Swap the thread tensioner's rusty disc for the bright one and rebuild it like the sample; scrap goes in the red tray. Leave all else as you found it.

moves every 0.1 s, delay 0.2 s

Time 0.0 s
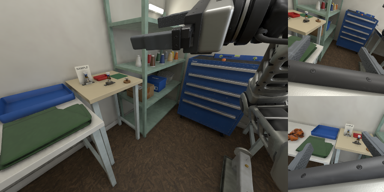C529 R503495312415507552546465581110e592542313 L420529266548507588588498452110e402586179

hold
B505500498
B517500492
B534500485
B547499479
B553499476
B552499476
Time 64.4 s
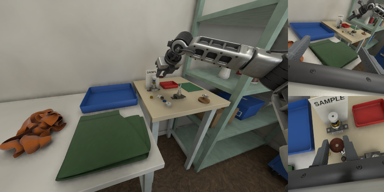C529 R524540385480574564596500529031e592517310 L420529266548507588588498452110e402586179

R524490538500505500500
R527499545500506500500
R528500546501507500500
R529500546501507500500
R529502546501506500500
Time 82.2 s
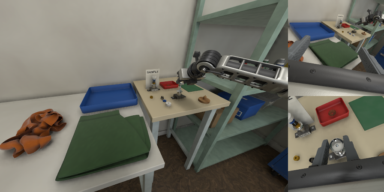C529 R554551382493564576600500509032e612529294 L420529266548507588588498452110e402586179

hold
R501508500
R501516500
R500520500
R499519500
R499514500
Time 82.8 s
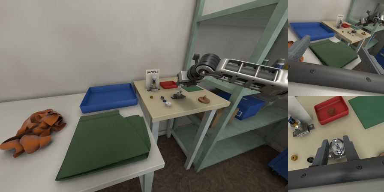C529 R554555382493564576600500509032e612530294 L420529266548507588588498452110e402586179

R500509500500500500516
hold
hold
hold
hold
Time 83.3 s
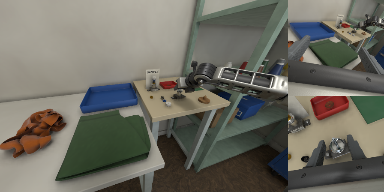C529 R554561382493564576600500509048e613531294 L420529266548507588588498452110e402586179

hold
R500486500
R499473500500500500488
R492466499500498500500
R483468499500496500500
R468479499500493500500
R454492499500491500500e483487518
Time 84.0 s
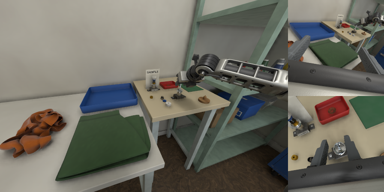C529 R552552381493564576600500510036e612529295 L420529266548507588588498452110e402586179

R447500498500489500500e479486520
R447501498501488500500
R448508498501488501500
R452516498500490501500
R462527498500492500500
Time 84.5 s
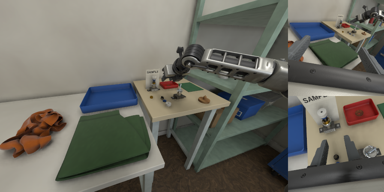C529 R529546381480564574596500527036e602523304 L420529266548507588588498452110e402586179

R474535498500494500500
R487536499
R495530499e498508503
R499518499500499500500e499503501
R500506500
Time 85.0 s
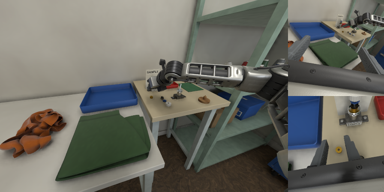C529 R512561380470564571592500539036e594526311 L420529266548507588588498452110e402586179

hold
hold
hold
R500506500
R500513500
R500515500
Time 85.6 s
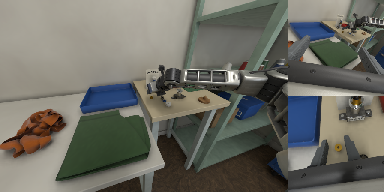C529 R511566380470564571592500540036e594527311 L420529266548507588588498452110e402586179

R500512500
R500507500
hold
hold
R500500500500500500464
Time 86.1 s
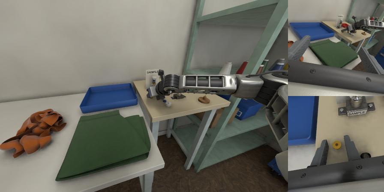C529 R511571380470564571592500540036e594529312 L420529266548507588588498452110e402586179

hold
hold
hold
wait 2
R500489500
R500476500
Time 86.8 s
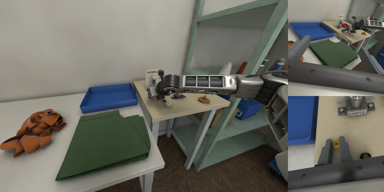C529 R511571380470564571592500540016e594529312 L420529266548507588588498452110e402586179

R500462500
R503454501500501500500e501482496
R512452501500503500500e503482494
R523457500500505500500e511487489
R537471501500508500500
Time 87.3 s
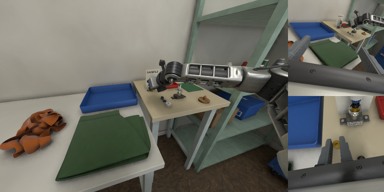C529 R512557380470564571592500539016e594524311 L420529266548507588588498452110e402586179

R547484502500510500500
R552494502500511500500
R553499502500512500500
R552500502501512500500
R549501501500511500500
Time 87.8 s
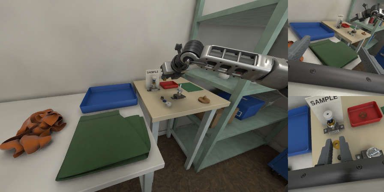C529 R532543380480564574597500525016e603523303 L420529266548507588588498452110e402586179

R536508501500508500500
R520514501
R508511500500502499500
hold
hold
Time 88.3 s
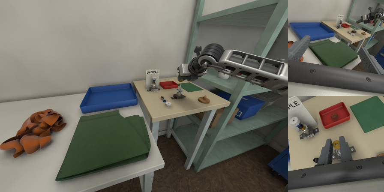C529 R553546381492564577600501509016e612529294 L420529266548507588588498452110e402586179

hold
R499502500
R499503500
R499505500
R500505500
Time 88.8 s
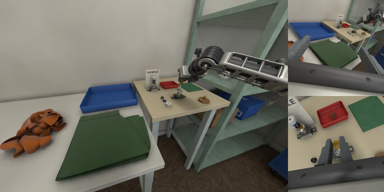C529 R554548381494564577600500508016e612529294 L420529266548507588588498452110e402586179

R500505500
R500505500
hold
hold
hold
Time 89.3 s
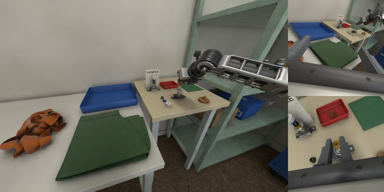C529 R554550381494564577600500508016e612529294 L420529266548507588588498452110e402586179

R500507500
R500515500
R500519500
R500518500
R500513500
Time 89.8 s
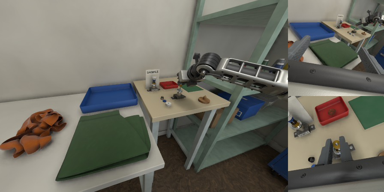C529 R554553381494564577600500508016e612530294 L420529266548507588588498452110e402586179

R500508500500500500519
R500504500
hold
hold
hold
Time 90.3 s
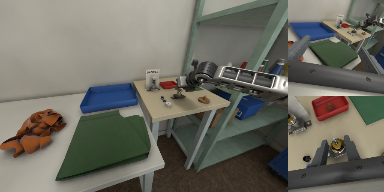C529 R554559381494563577600500508035e613532293 L420529266548507588588498452110e402586179

hold
R500484500
R498470500500499500500e498489501
R485467498500496501500e494486506
R470475495500493500500
R456491493499491500500
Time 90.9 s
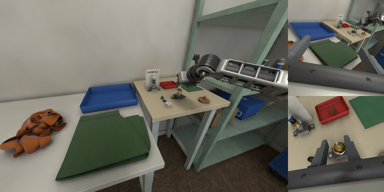C529 R553552381493563577600500510035e612530294 L420529266548507588588498452110e402586179

R450507492499489500500
R456525493500490500500
R468537495500493500500
R482539497500496500500
R492533499
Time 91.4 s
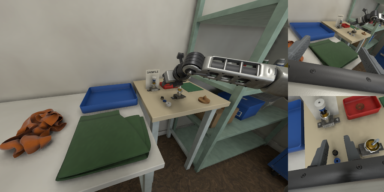C529 R531554377480564574597500526035e605526302 L420529266548507588588498452110e402586179

R498519499500499501500
R500507499
hold
hold
R500507501
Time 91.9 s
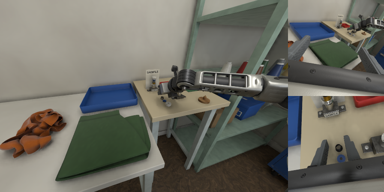C529 R527566377478564574596501529035e604529303 L420529266548507588588498452110e402586179

R501515501
R501517500e500501500
R500514499
R499507500
hold
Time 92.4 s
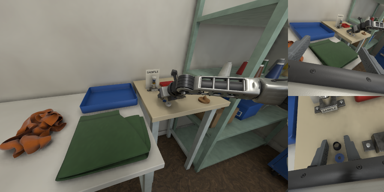C529 R528571377478564573596501529035e604530304 L420529266548507588588498452110e402586179

R500500500
R500500500500500499464
hold
R500500500500500500500
hold
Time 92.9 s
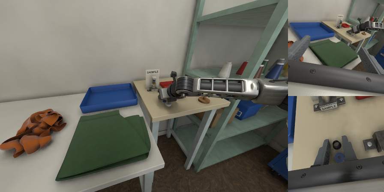C529 R528572377478564573596500529017e604530304 L420529266548507588588498452110e402586179

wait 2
R500486500
R500471500
R502456500
R506449501500501500500
R520451504500505500500
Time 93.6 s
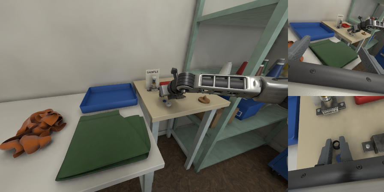C529 R527566377478564573596500529016e604529303 L420529266548507588588498452110e402586179

R535461507500508500500
R548477509500511500500e513499485
R553492509500512500500e516504482
R542505507500510500500
R525513505500506500500
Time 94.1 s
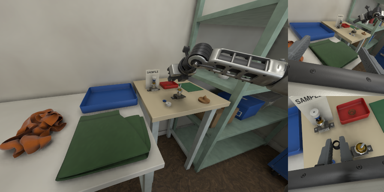C529 R541545379486564575598500519016e608525299 L420529266548507588588498452110e402586179

R511511502
R503505500
hold
hold
R500501500
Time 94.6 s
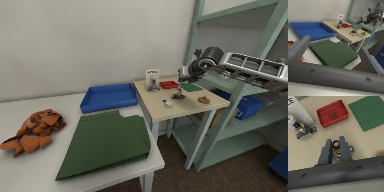C529 R554548381493564576600501509016e612528294 L420529266548507588588498452110e402586179

R500503500
R500504500
R500505500
R500505500
R500505500
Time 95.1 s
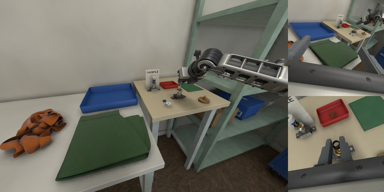C529 R554550381493564576600500509016e612529294 L420529266548507588588498452110e402586179

hold
hold
hold
R500509500
R500517500
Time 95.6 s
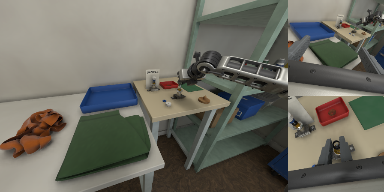C529 R554551381493564576600500509016e612529294 L420529266548507588588498452110e402586179

R500518500
R500512500500500500519
hold
R500502500
hold
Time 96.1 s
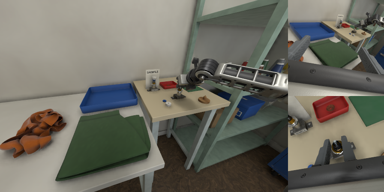C529 R554558381493564576600500509035e613531293 L420529266548507588588498452110e402586179

hold
hold
R499485500
R496471499
R484471492500496500500
R470480486500493500500
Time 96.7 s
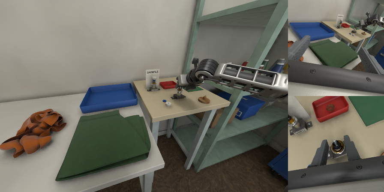C529 R554556382493564576600500509035e612530294 L420529266548507588588498452110e402586179

R459495481500490500500e491490509
R455510479500489499500
R463526482500491500500
R473537487499494500500
R485538493499496500500
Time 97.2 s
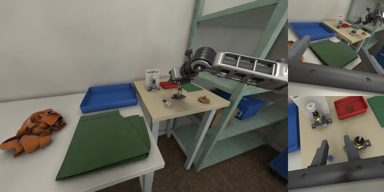C529 R538549374483564575598500522035e609526298 L420529266548507588588498452110e402586179

R494532497
R499518499
R500506500
hold
hold
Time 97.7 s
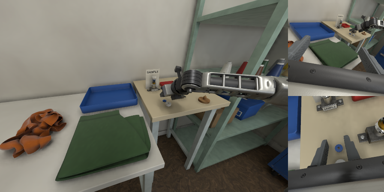C529 R530565370479565573596500528035e607529300 L420529266548507588588498452110e402586179

hold
R500509500
R500517500
R500518500
R500514500
R500508500
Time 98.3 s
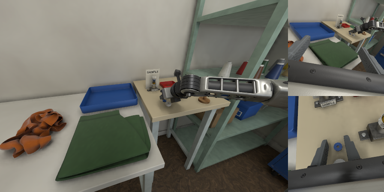C529 R530570370479565573596500528035e607530300 L420529266548507588588498452110e402586179

hold
R500500500
R500500500500500500464
hold
hold
hold
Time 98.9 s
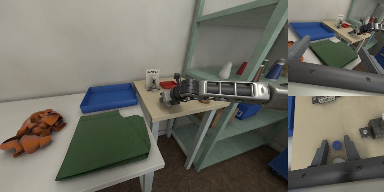C529 R530573370479565573596500528035e607531300 L420529266548507588588498452110e402586179

hold
hold
R500486500
R501471500
R502456501e500487498
R505449503500501500500e499483498
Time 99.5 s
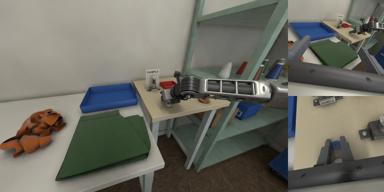C529 R530569370479565573596500528019e607531300 L420529266548507588588498452110e402586179

R517451508500504500500
R532461515500508500500
R544477521500511500500
R548492523500512500500
R538506518501509500500
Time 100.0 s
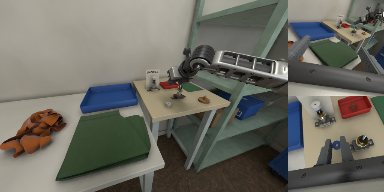C529 R540546375484565575598500520019e608525298 L420529266548507588588498452110e402586179

R523513511501505500500
R510511505500503500500
hold
hold
hold
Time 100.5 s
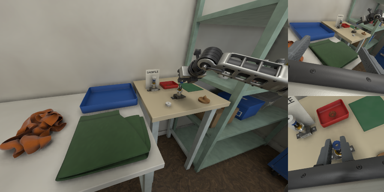C529 R554549382493565576600501508019e612529294 L420529266548507588588498452110e402586179

R500501500
R500503500
R500505500
R500505500
R500505500
R500504500
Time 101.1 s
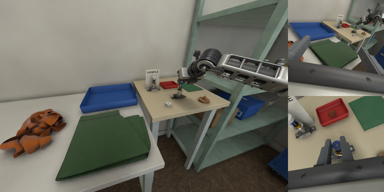C529 R554550382493565576600500509019e612529295 L420529266548507588588498452110e402586179

hold
R500501500
hold
hold
R500504500
R500507500
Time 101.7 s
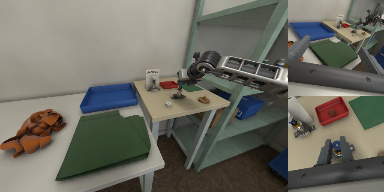C529 R554552382493565576600500508019e612529294 L420529266548507588588498452110e402586179

R500507500
R500505500500500500517
hold
hold
hold
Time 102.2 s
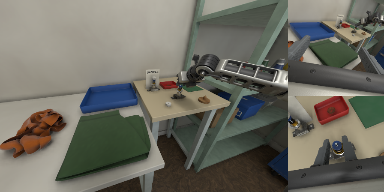C529 R554554382493565576600500509036e612530294 L420529266548507588588498452110e402586179

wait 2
R498488497498496496500
R495478494495491490508
R489480488489482481500e488483512
R484491483483474474500e483478516
R481498480481468472500
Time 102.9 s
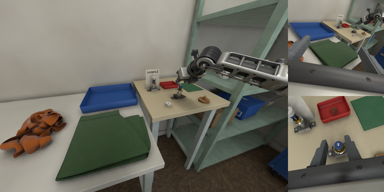C529 R552549380493569572598491518044e611528295 L420529266548507588588498452110e402586179

R481503479480464474500
R482505479480462478500
R482506478480461480500
R482509478480459483500
R481513479479458487500e478493514
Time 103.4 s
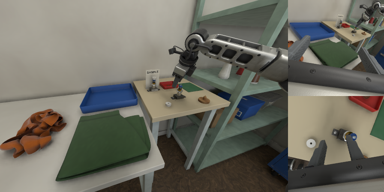C529 R543549369496592539556470577044e601519304 L420529266548507588588498452110e402586179

R483524480480460491500e480497513
R485533482482465494500e484505512
R491536488488477497500
R496532495494489499500
R499519498
